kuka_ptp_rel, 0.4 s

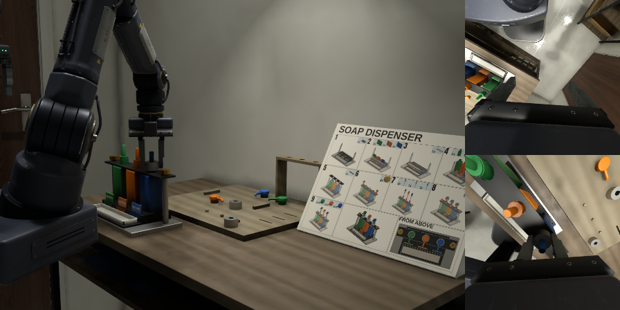R joints -33 29 -34 109 -6 47 159, 425 -190 941, 0 0 -100, 47 -88 0, 35. L joints -25 -8 -8 110 -20 84 20, 311 231 1123, 0 0 -100, 0 100 0, 110. Torso joints 519. Base. Camera -790 -903 1192, 92 37 -16, 37 -93 0

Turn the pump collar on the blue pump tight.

R: PTP_REL {A1 0.03, A2 -0.11, A3 0.02, A4 0.10, A5 -0.06, A6 -0.07, A7 -0.09}
R: GRIP(50.5)
L: PTP_REL {A1 -0.01, A2 -0.05, A3 0.02, A4 0.04, A5 -0.01, A6 0.01, A7 0.03}
